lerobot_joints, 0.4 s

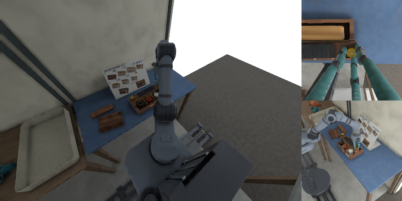R joints 38 -2 40 85 -17 65 84, 529 -342 156, 1 0 -100, 68 -73 0, 30. Torso joints 781. Base. Camera 1 126 807, 50 -36 -79, -58 -81 0
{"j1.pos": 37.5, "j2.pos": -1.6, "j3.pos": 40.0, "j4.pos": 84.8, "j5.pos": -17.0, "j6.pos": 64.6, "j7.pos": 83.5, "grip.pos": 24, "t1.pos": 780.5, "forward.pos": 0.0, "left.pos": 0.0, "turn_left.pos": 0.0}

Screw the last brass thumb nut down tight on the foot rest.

{"j1.pos": 37.0, "j2.pos": -0.8, "j3.pos": 39.9, "j4.pos": 84.9, "j5.pos": -17.0, "j6.pos": 64.5, "j7.pos": 87.2, "grip.pos": 18, "t1.pos": 780.5, "forward.pos": 0.0, "left.pos": -0.1, "turn_left.pos": 0.0}
